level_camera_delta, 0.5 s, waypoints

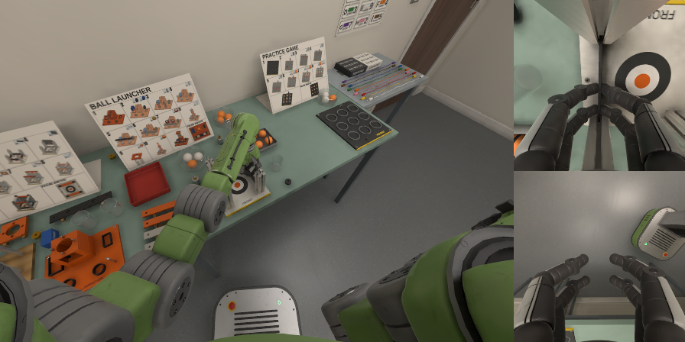R 597 538 162, 0 100 0, -85 0 -53, 29, tips 19 -23 146, 18 23 147, -18 23 147, -18 -23 147. L -35 688 494, 1 100 0, -87 1 -50, 0, tips 18 7 146, 18 -7 146, -18 -7 146, -18 7 146. Base. Camera 728, 0 81 58, 100 0 0

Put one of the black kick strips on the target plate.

R500500500500500500501t499499501m500500500r500500501 L501485500500500500517t500511501i500489501m500489501r500510500 B500499500
